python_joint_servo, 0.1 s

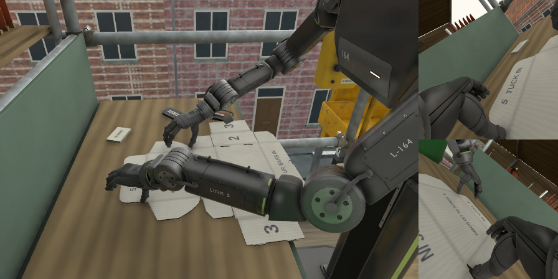R joints 7 45 -36 105 10 -30 35, 502 -198 43, 32 11 -94, 88 32 34, 62, tips 11 2 104, 18 77 105, 3 77 106, -11 78 102, -23 78 90. L joints 32 6 -38 65 25 -32 -2, 630 -5 43, 28 -17 -94, -80 50 -33, 66, tips 13 1 104, 18 -77 105, 3 -77 105, -10 -78 102, -24 -79 90. Torso joints 801. Base. Camera 497 554 559, -9 -83 -56, -99 10 1
right.servo_j([0.117, 0.781, -0.633, 1.831, 0.181, -0.524, 0.609])
right.gripper.move(0.062)
right.move_thumb(0.011, 0.002, 0.104)
right.move_index(0.018, 0.077, 0.105)
right.move_middle(0.003, 0.077, 0.106)
right.move_ring(-0.011, 0.078, 0.102)
right.move_little(-0.023, 0.078, 0.090)
left.servo_j([0.561, 0.099, -0.659, 1.129, 0.438, -0.561, -0.042])
left.gripper.move(0.066)
left.move_thumb(0.013, 0.001, 0.104)
left.move_index(0.018, -0.077, 0.105)
left.move_middle(0.003, -0.077, 0.105)
left.move_ring(-0.010, -0.078, 0.102)
left.move_little(-0.024, -0.079, 0.090)
torso.move(0.801)
base.move(0.000, 0.000, 0.000)

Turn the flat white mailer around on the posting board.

right.servo_j([0.119, 0.780, -0.634, 1.830, 0.182, -0.523, 0.608])
right.gripper.move(0.063)
right.move_thumb(0.012, 0.001, 0.105)
right.move_little(-0.023, 0.079, 0.091)
left.servo_j([0.558, 0.097, -0.657, 1.123, 0.436, -0.548, -0.041])
left.gripper.move(0.062)
left.move_thumb(0.017, -0.003, 0.105)
left.move_middle(0.003, -0.078, 0.105)
left.move_ring(-0.010, -0.077, 0.102)
